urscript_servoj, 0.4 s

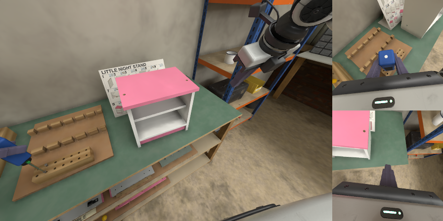R joints 128 73 -102 120 86 -92 41, 461 -363 356, 46 -14 -88, 2 -99 17, 0. L joints 80 98 -85 113 105 -45 -23, 471 398 229, 58 -36 -73, -52 -85 1, 42. Torso joints 391. Base. Head -15 43. Camera 150 -21 584, 70 -19 -69, -26 -97 0
servoj([2.2272, 1.2738, -1.7840, 2.1009, 1.4945, -1.6073, 0.7223]) # right
rq_move(255) # right
servoj([1.4040, 1.7109, -1.4781, 1.9767, 1.8407, -0.7825, -0.3995]) # left
rq_move(172) # left
set_torso([0.391])
set_base([0.000, 0.000, 0.0000])
set_head([-0.2604, 0.7576])

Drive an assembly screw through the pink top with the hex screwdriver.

servoj([2.2271, 1.2748, -1.7842, 2.1009, 1.4942, -1.6069, 0.7215]) # right
servoj([1.4790, 1.6872, -1.3157, 1.9779, 1.8670, -0.9887, -0.3145]) # left
rq_move(192) # left
set_base([0.000, 0.000, -0.0001])
